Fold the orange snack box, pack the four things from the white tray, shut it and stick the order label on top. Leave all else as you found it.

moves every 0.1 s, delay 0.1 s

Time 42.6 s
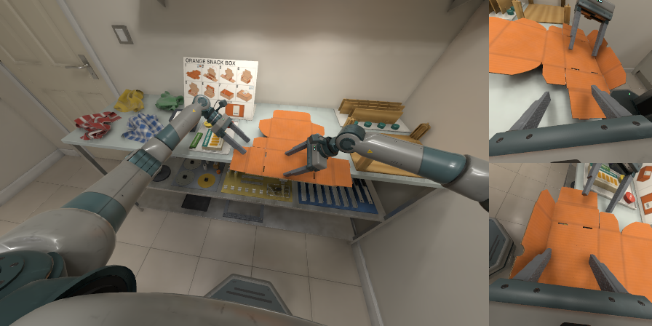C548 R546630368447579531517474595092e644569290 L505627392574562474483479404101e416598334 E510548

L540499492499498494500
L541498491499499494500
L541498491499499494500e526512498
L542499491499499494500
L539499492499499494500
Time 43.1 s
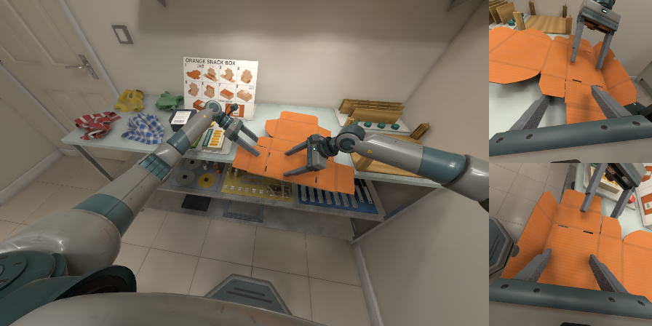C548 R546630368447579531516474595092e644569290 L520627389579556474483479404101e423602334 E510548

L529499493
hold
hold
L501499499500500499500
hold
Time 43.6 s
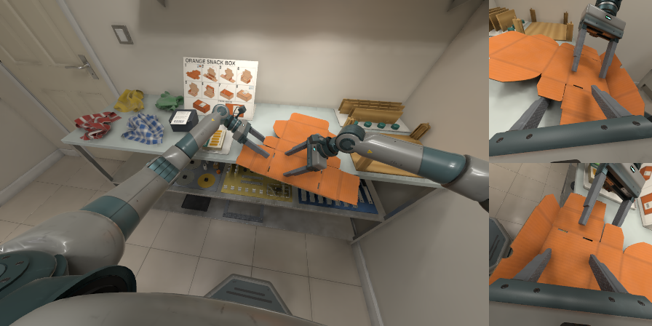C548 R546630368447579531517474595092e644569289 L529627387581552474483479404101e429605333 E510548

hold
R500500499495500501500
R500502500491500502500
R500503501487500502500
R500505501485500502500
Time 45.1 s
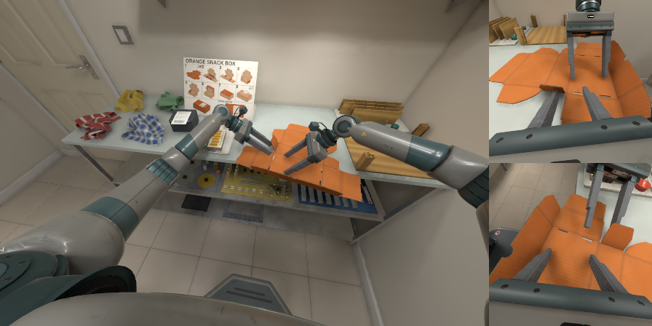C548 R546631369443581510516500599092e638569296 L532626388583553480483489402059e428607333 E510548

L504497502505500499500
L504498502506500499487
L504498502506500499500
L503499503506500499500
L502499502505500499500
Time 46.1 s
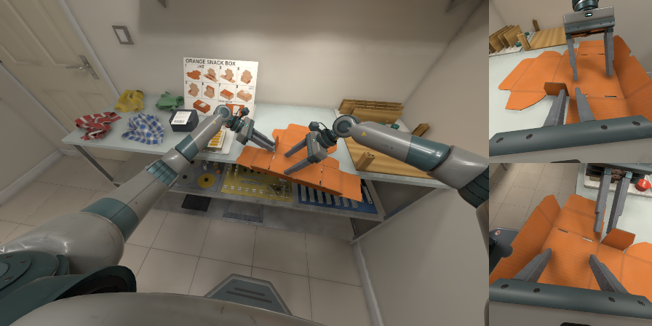C548 R546631369443581510516500599092e638569297 L534625389583553486483500401018e428608332 E510548

hold
L500499499500500499482
hold
L500499500
L500500501500500500500
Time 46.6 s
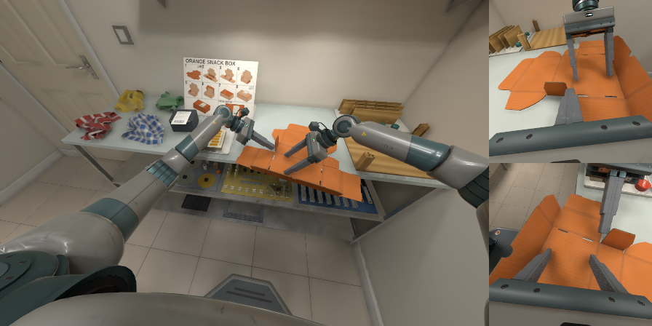C548 R546631369443581510516500599092e638569297 L534625389584553486483500401000e428608332 E510548

L500501502
L500501502
hold
hold
hold
R499498499 L484490503
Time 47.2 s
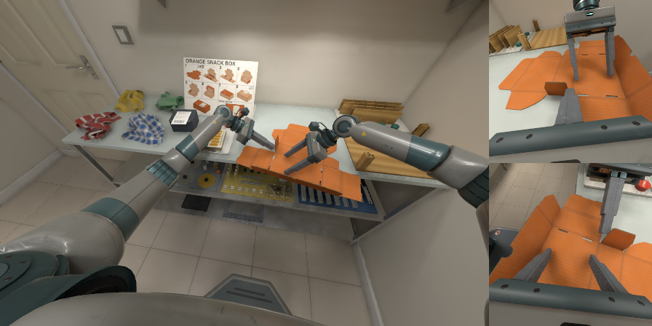C548 R546631369443581510516500599092e638569297 L534625390584553486483500401000e428608332 E510548

R500490498500501499500 L469480506500500500510
R505489494500506499500 L460474507499501501509
R510491488500512499500 L461475506498503502535
R515496484500516499500 L469483505496507505500
R517500483500517500500 L478491505493511509540
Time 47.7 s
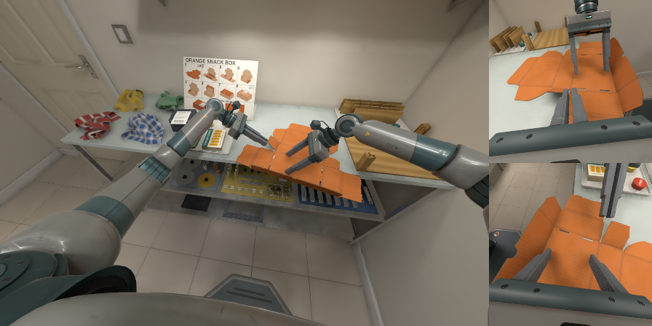C548 R547628367444582512522500598092e641567293 L524619391583554484482499402020e422604332 E510548

R513504488500513500500 L485499507491513511537
R507506493 L490504507490514512540
R502508497 L494510504491512511500
R500508498501501500500 L496514501493510509500
R499506498506500499500 L498512498496506506500
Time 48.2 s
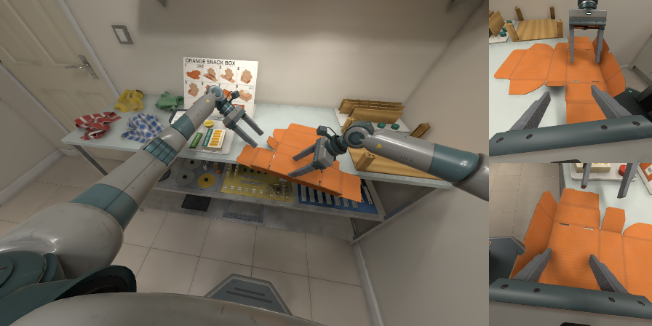C548 R552630363447582521537500593092e646567287 L517619394572560465468485407100e431590342 E510548

R499505498511500498500e506503491
R499506498515500497500e508504488
R499506497517500497500
R499506498517500497500 L499500500500500501500
R499506498516499497500
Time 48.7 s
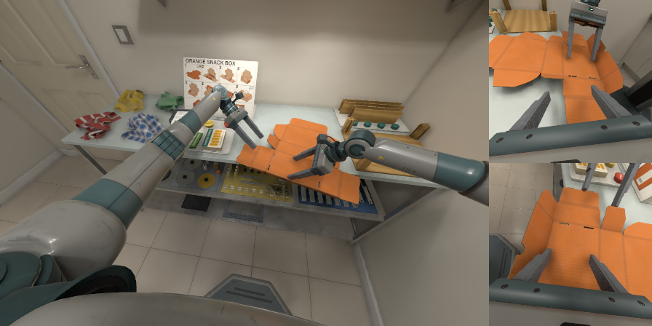C548 R552631364449579534537485591092e649568284 L517622394566563459464479409100e437586344 E510548

R499505498511499498500
R499504498506499499500
hold
hold
hold
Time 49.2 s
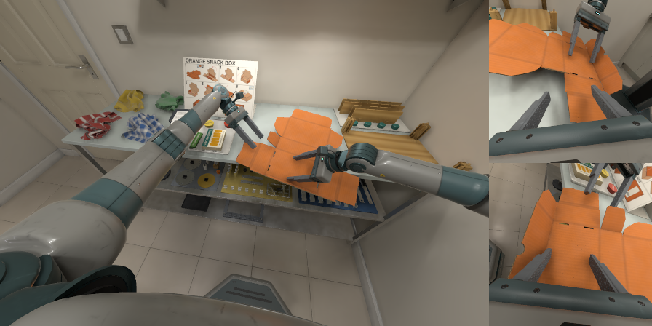C548 R552631363450573547537469588092e651571279 L517622394566563459464479409100e438585344 E510548

hold
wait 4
L504508497500500499500
L510516494499500498500
L520517490499499496500
L528512487498499495500
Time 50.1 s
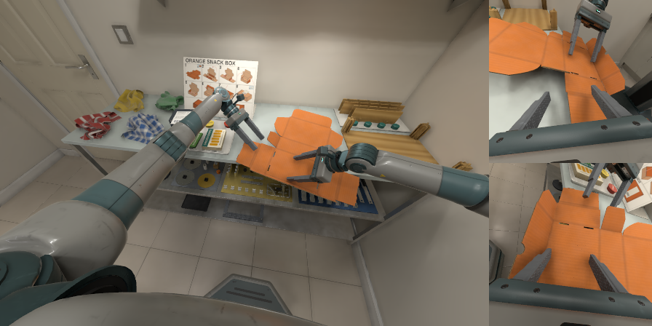C548 R552631363450573547537469588092e651571279 L519625394567562459463479409100e438587344 E510548

L535506484498499494500
L539502483497499494500
L541500481497498493500
L540498482497498493500
L529498487
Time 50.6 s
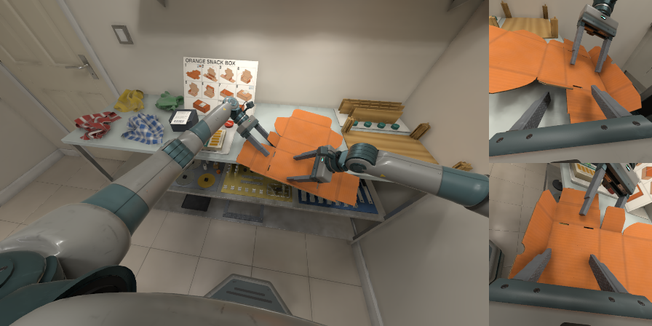C548 R552631363450573547537469588092e651571279 L533627388572555458463479409100e443593341 E510548

hold
hold
L501499498500500499500
hold
L499499499
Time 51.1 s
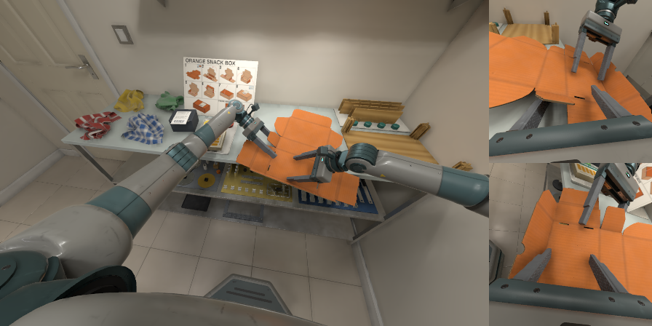C548 R552631363450573547537469588092e651571279 L539627385574552458463479409100e446596340 E510548

hold
R499504499496500500500
R500504499490500501500
R500504499485500501500
R500504500482500502500
R500505500481500502500
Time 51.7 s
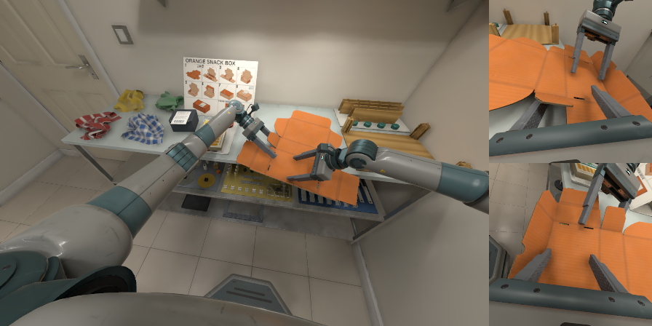C548 R552631363449575541537476590092e650569281 L539627385574552458463479409100e446596340 E510548

R499506499480500502500
R499507499482500502500 L501498498502500499500
Re490499514 L502496497504500498500
R499510499491500501500 L504495497506500497486e498508496
L506493497506501497500
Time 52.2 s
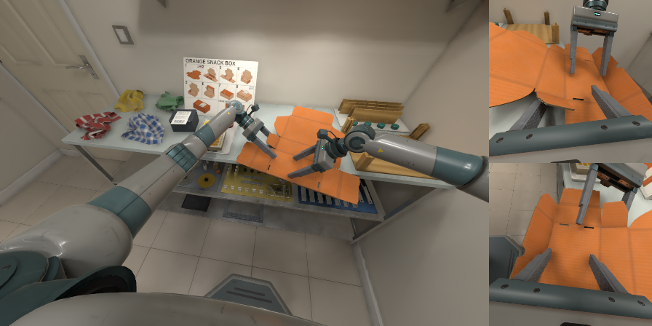C548 R552630364447581526537495593092e647566287 L539627386575552459464480409101e446596340 E510548

L507493495506501497483
L508493496506502497500
L509494496506502497486
L509494496506502496500
L509496496506502496486
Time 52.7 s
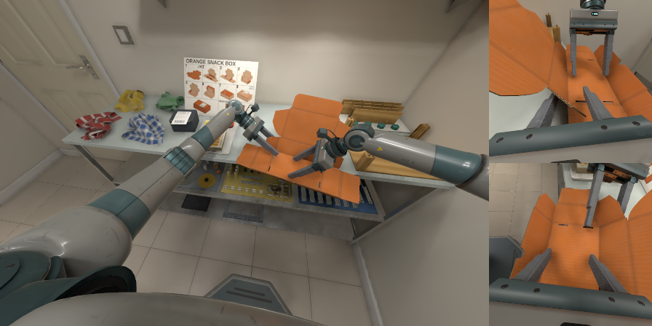C548 R552630364447581524537497593091e647566287 L541626386576553464464488407060e444599339 E510548

L508496497506502497500
L507498499506501497485
L506497500506501497500
L505499500505501498486
hold
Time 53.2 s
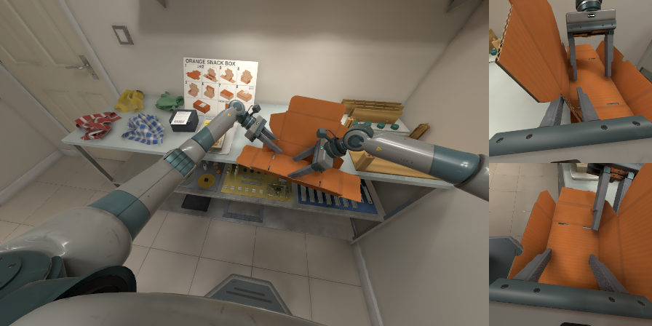C548 R552631364447581523537498593091e646566287 L543625386578553467463497407032e444600338 E510548

L503499498502500499500
hold
hold
hold
hold
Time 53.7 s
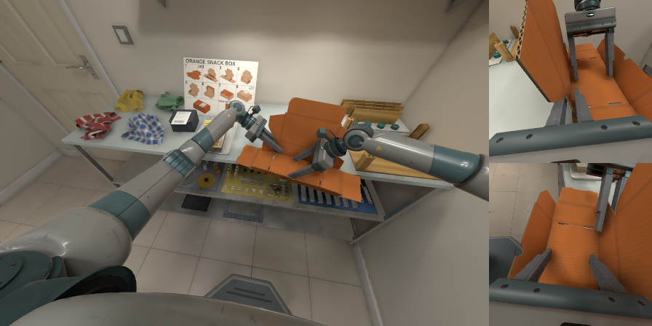C548 R552631364447582523537498593091e646566287 L544625386579553469463500407019e443601337 E510548

L500500498500501500491
L500500498500501500491
L500500498500501500491
hold
L500500497500500500500
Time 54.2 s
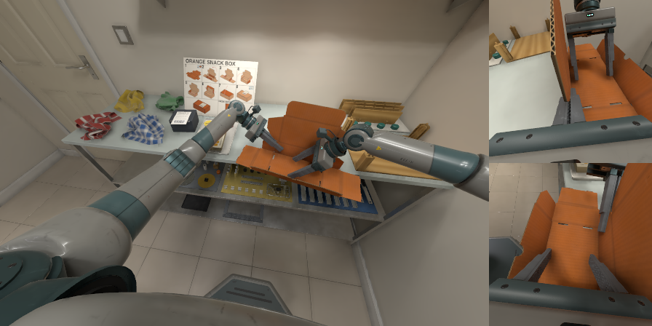C548 R552631364447581523537499593091e646566287 L544625386579553468463500407003e443601338 E510548

hold
L501500498
L501501499
hold
L501501500
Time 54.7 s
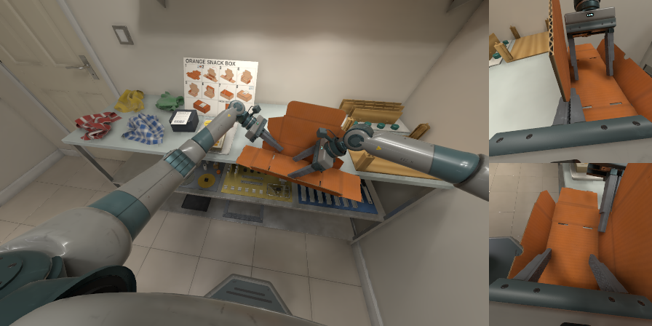C548 R552631364447581523537499593091e646566288 L544625387579553468463500407003e444601338 E510548

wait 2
L501501499
hold
R499507499
R499502498
R498497497
R498492496
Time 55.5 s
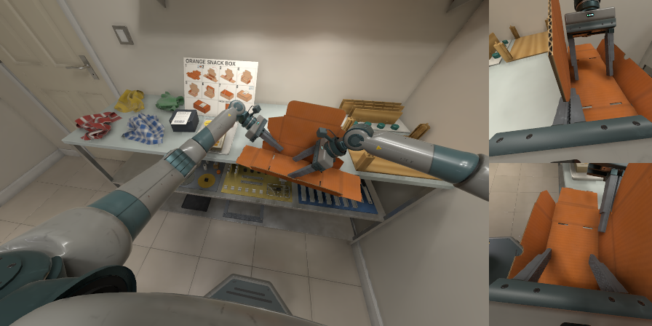C548 R552631364447582522537499593091e646566288 L544625387579553468463499407003e444600338 E510548

R500486495499500500471 L500501500
R512478493500498501500 L496500501501498500500
R525474490501497502460 L492500504501496500500
R536472492502494504460 L486500507501494500500
R539473496502492504460 L482500510501493500500
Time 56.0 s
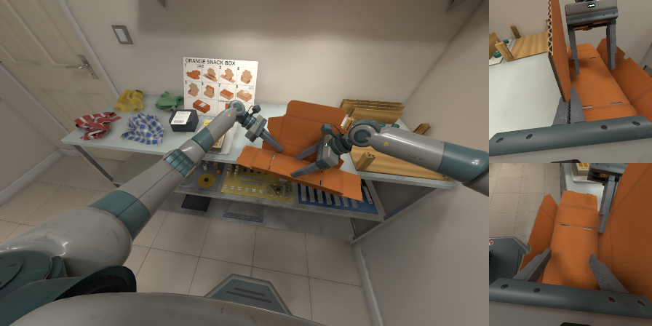C548 R555625361446581521536500593092e648563284 L543625387579553469464499407003e443601337 E510548

R543477503501491504460 L479501512501491500500
R546482510501490504460 L479501513501490500500
R553486515501490504468 L483501512501490500500
R560490517501490504491e500501500 L488500509501490500500
R564491518501491503500e497500506 L493500506501491500500
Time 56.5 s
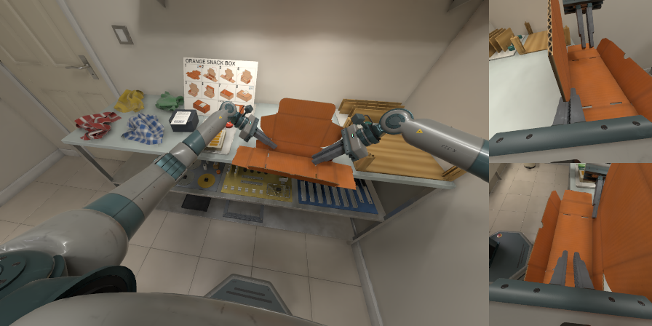C548 R573617363439578516525500597015e653562277 L537625391582553479475499403003e435604335 E510548

R565491518501492503494e495499509 L496500504501492500500
R560493517501494503500e493500512 L497500502
R554498519 L498500501500497500500
R543505528
R532511536500500500500
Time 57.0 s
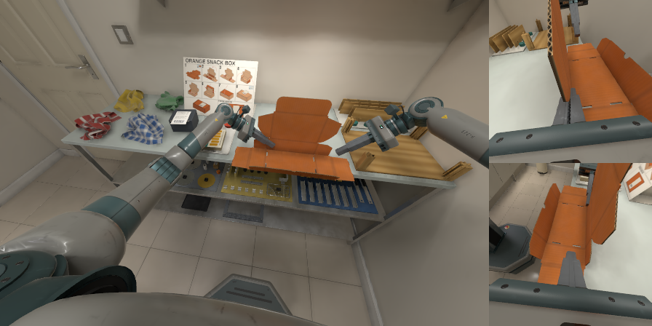C548 R597614371434574510515500599000e652562279 L535625393584553487484500401003e431606333 E510548

R518511530
R508508518
hold
hold
hold
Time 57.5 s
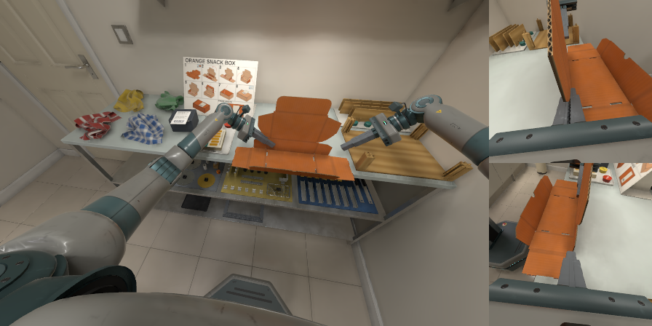C548 R606617380433574509514500599000e645563288 L535625393584553487485499401003e431606333 E510548

R499499500 L499500499501500500500
hold
hold
R500505512
R499510523
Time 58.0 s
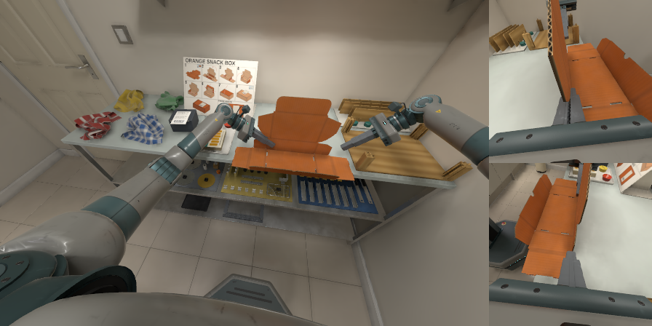C548 R606618381434574510515500599000e645563289 L535625393584553487485499401003e430606333 E510548

R491515529500500499500
R481517525500500498500
R471517513500500497500
R466516501501501496500
R469512489503501493500
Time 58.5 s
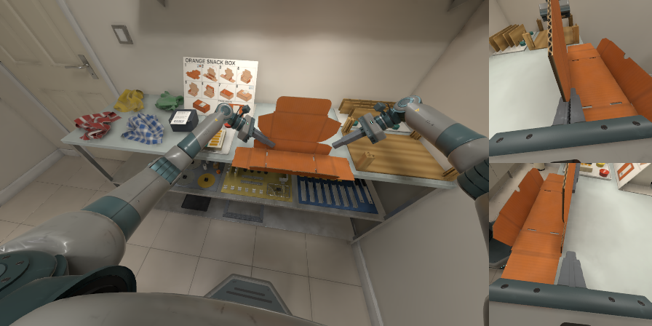C548 R601624390435575509514500599000e636565298 L535625393584553487485499401003e430606333 E510548

R477507480507501489500
R484502474509501485500
R486500472511501483500
R484499473511502481500e524482471
R480499475511503481500e517481480
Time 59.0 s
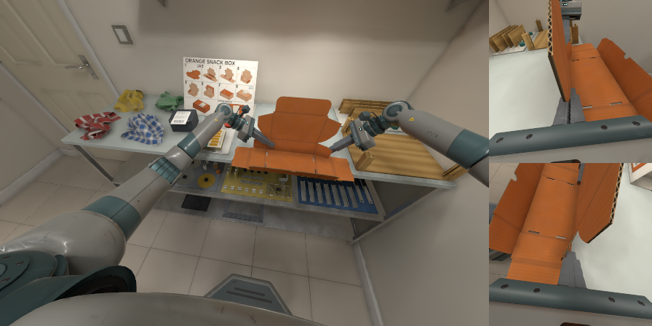C548 R593627382450584519515487598000e646564288 L535625393584553486484499401003e430606333 E510548

R475499478511503481500e510481489
R471499482511504481500
R469499488510504481500
R469498495510505481500
R469498503510506481500
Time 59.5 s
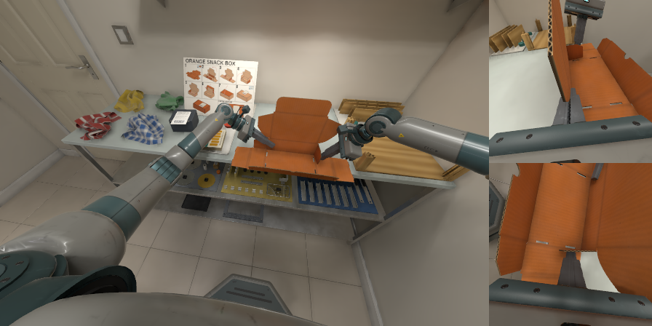C548 R583627375475591534514469594000e650557283 L535625393584553486484499401003e431606333 E510548

R468497512510507482500
R469497522510507484500
R472498528509506487500
R480498523506503491500
hold
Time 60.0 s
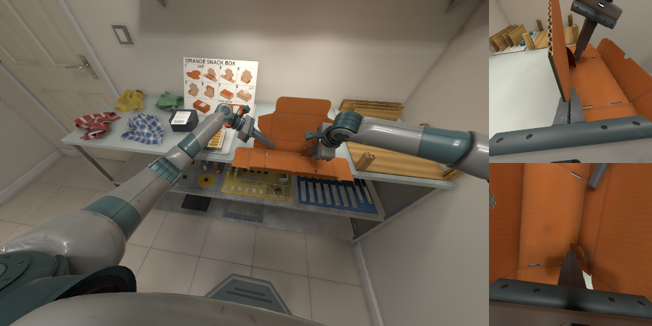C548 R572627381499588547513454588000e640556296 L535625393584553487485499401003e431606333 E510548

hold
R499499501
hold
R500499500
hold
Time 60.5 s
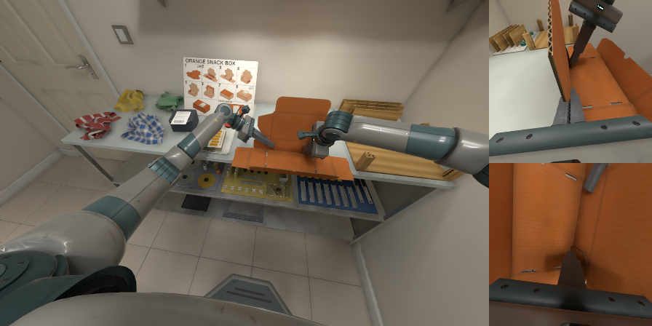C548 R570627384502588548513452587000e636556300 L535625393584553487485499401003e430606333 E510548

R500499496
R501500481495499503500
R503500463490498507500
R509500450486497510500e525494473
R517500447486497511500
R528499454488497511500
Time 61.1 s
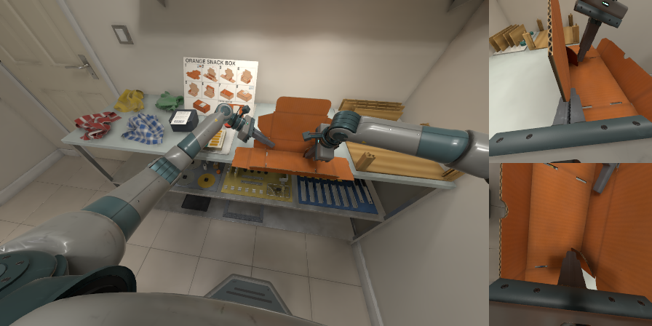C548 R572627375496591541514460590000e641555296 L535625393584553487485499401003e431606333 E510548

R537500462489497510500
R545500470491498509500
R549500476492498508500
R550500479492499507500
R547501480494499506500
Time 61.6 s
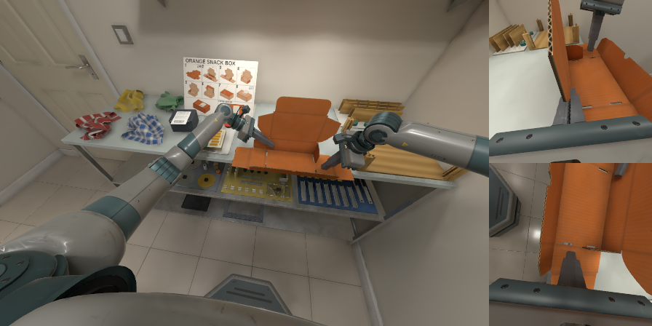C548 R586628361483595527514475596000e653554279 L535625393584553487485500401003e430606333 E510548

R535503477502499503500
R521506474511499500500
R508507470519500497500
R501507469522500496500
R496507468524500496500
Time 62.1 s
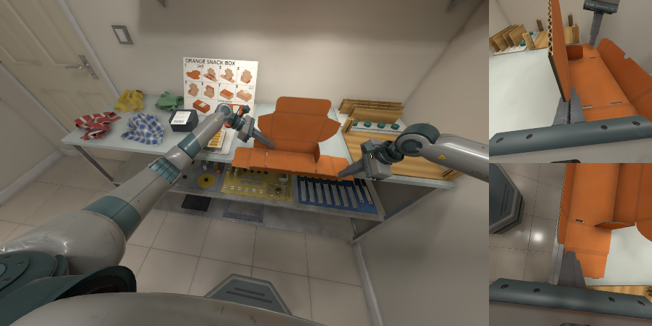C548 R600629352479592532514471595000e662556261 L535625393584553487485500401003e430606333 E510548

R493505471522499497500
R481501482516499499500e504506479
R471497497507499500500
R466494510501500500500
R469492519499501498500
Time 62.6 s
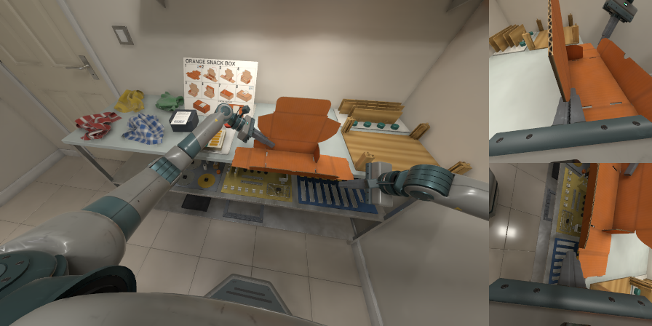C548 R596631343482582555513447584000e666559247 L535625394584553487485500401003e430606334 E510548

R479487526500502496500
R487484532502504494500
R487482534503505492500
R481483533504505492500
R473486528502505491500e473500557
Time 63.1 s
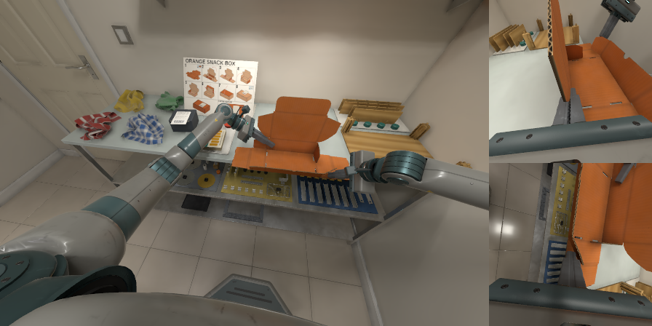C548 R587627353488582555512446583000e661560263 L535625394584553487485499401003e430606333 E510548

R467489522500505491500e469497560
R461494513495505492500
R460498505492505493500
R470500500492504496500
R481499497
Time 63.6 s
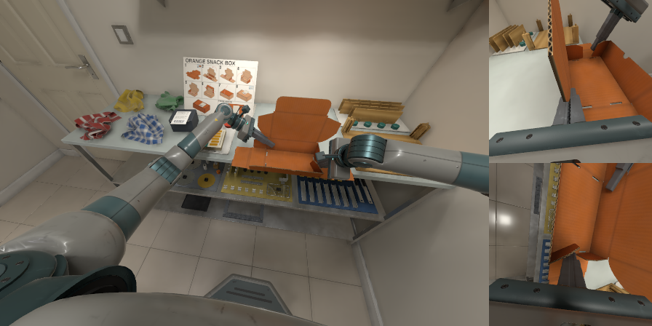C548 R575624361501584554512446584000e649559285 L535625393584553486484499401003e431606333 E510548

R487491490499501499500
R488481483501500500500
R493469479498498505500
R501462479494495510500
R512464479492493514500
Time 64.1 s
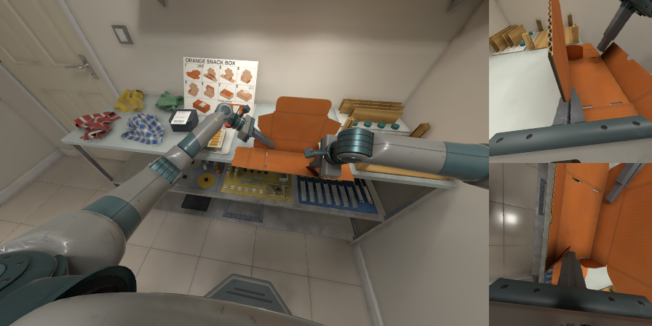C548 R569619357503586551513450585000e645557290 L535625393584553486484499401003e431606333 E510548

R519472478493491517500
R525485476498491519500
R528497473502490520500
R530506471506490520500
R531509471507490520500
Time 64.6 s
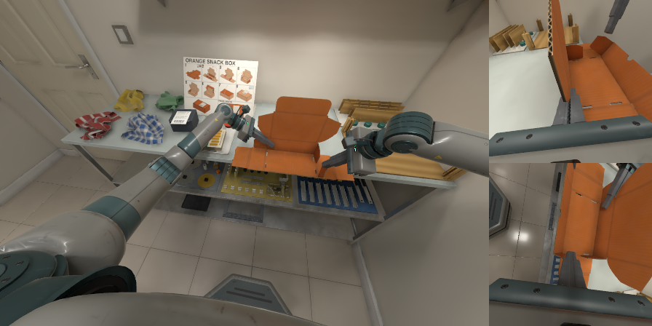C548 R576610348478587543513458590000e659553268 L535625393584553487485499401003e431606333 E510548

R531510470508490520500
R530509472507491519500
R523506480506494513500
hold
hold
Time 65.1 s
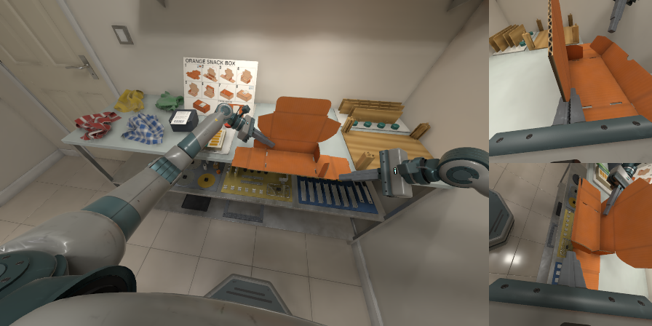C548 R588614338451574546513454588000e668555236 L535625394584553487485500401003e430606334 E510548

R500499499
hold
hold
R509512503504497504500
R519526506508495507500
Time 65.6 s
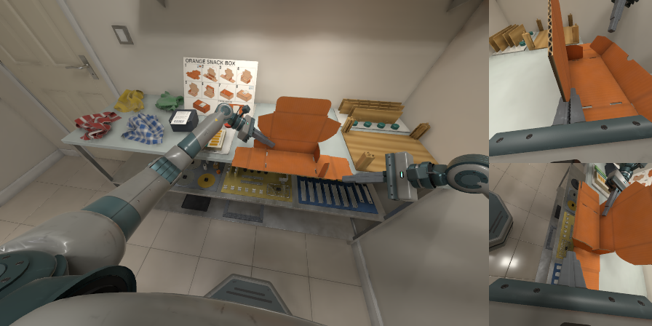C548 R590614337449572547513453587000e668555233 L535625393584553487485499401003e431606334 E510548

R528536508511493509500
R531537509512494509500
R528536510512494508500
R519536513511495507500
R506536516509496506500e495525519
